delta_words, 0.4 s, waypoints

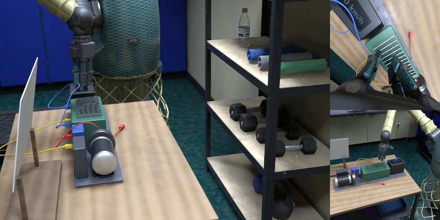R -332 521 1734, -6 100 -7, 78 1 -63, 28. Base. Camera 1530, -1 35 94, 100 3 0

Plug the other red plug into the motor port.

R right 134 down 41 near 7 tipnear 2 ccw 21 tipleft 1 open 22 B500500500
